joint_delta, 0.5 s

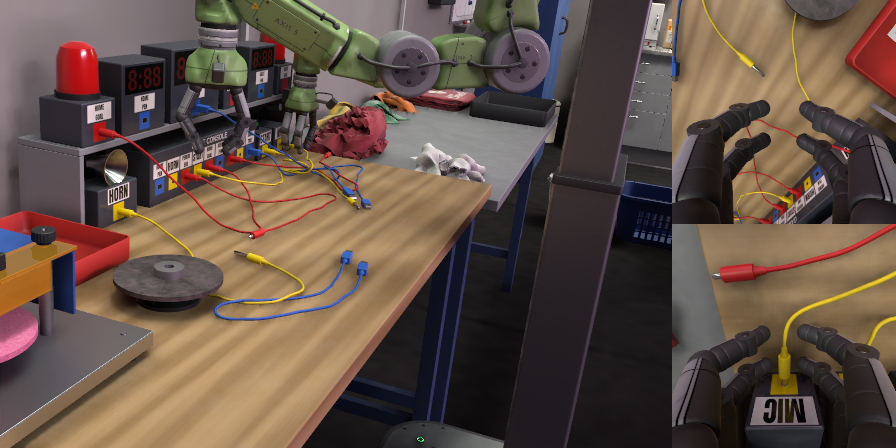R joints 11 17 33 50 140 119 38, 593 -291 27, 5 0 -100, -1 100 0, 24, tips 18 -20 147, 18 20 147, -18 20 147, -18 -20 147. L joints 30 -18 89 46 111 158 -69, 437 399 181, 1 0 -100, 87 50 1, 27, tips 19 22 147, 18 -21 146, -18 -21 146, -18 21 146. Torso joints 761. Base. Camera -148 1423 461, 32 -89 -32, -93 -37 9

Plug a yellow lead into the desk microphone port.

R503485514503484526487499t500501500i500500500m500499500r500500500 L500500500500500500500501t500500500i500499500m500500500r500500500 B500500500
